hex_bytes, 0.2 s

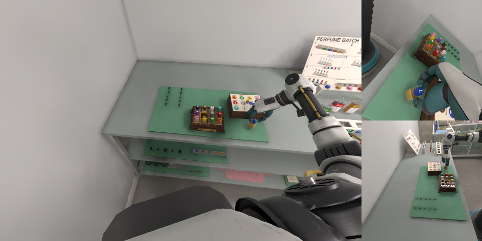R 370 595 447, 0 100 0, -99 0 13, 27, tips 15 26 125, 24 68 125, 6 68 126, -10 40 66, -21 39 60. Base. Camera 673, 0 80 60, 100 0 0

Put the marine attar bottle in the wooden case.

7FD7FE817800800800B73800800800800800800800800800800800800800800800800800800
